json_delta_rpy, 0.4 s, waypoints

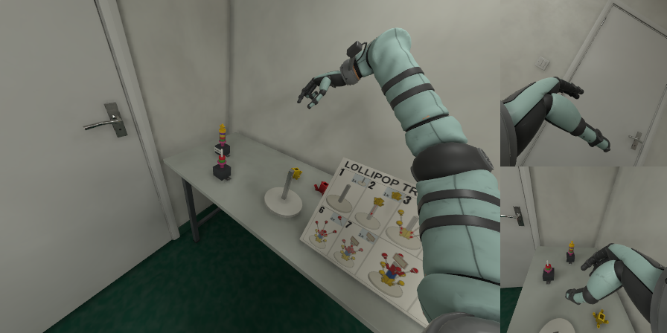R 605 -416 389, 5 55 -83, 100 -8 1, 28, tips 13 12 104, 12 67 105, 5 37 62. L 258 485 300, 88 -48 0, -44 -80 -41, 81, tips 13 10 103, 18 -89 104, 3 -89 105. Base. Head -24 24. Camera 190 -38 508, 73 -37 -58, -40 -91 9

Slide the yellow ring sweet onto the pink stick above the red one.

{"right": {"position": {"x": -6.2, "y": -7.1, "z": 9.3}, "rotation": {"roll": 0.0, "pitch": 0.3, "yaw": 1.5}, "thumb": {"thumb_x": 0.2, "thumb_y": 0.0, "thumb_z": 0.0}, "index": {"index_x": 0.0, "index_y": -0.6, "index_z": 0.0}, "middle": {"middle_x": 0.0, "middle_y": -0.2, "middle_z": -0.5}}, "left": {"position": {"x": 0.3, "y": 0.3, "z": -0.2}}, "base": {"forward": -0.1, "left": 0.0, "turn_left": 0.0}}
